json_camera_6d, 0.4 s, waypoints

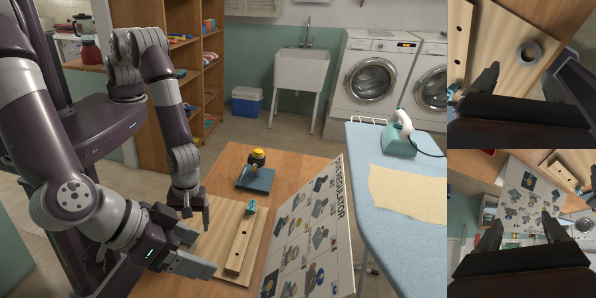R -44 175 448, 70 49 53, -40 -34 85, 76. L -95 211 739, 0 85 53, -100 -3 4, 82. Base. Camera 1453, 1 -86 -52
{"right": {"position": [-0.044, 0.175, 0.448], "rotation": [-0.594, 0.803, 0.039, -0.404, -0.340, 0.849], "gripper": 0.076}, "left": {"position": [-0.095, 0.211, 0.739], "rotation": [-0.043, 0.530, -0.847, -0.999, -0.025, 0.036], "gripper": 0.082}, "base": [0.000, 0.000, 0.000]}

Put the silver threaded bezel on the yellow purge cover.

{"right": {"position": [-0.043, 0.175, 0.448], "rotation": [-0.594, 0.803, 0.040, -0.404, -0.341, 0.849], "gripper": 0.076}, "left": {"position": [-0.108, 0.236, 0.732], "rotation": [0.030, 0.523, -0.852, -1.000, 0.010, -0.029], "gripper": 0.082}, "base": [0.000, -0.001, 0.000]}
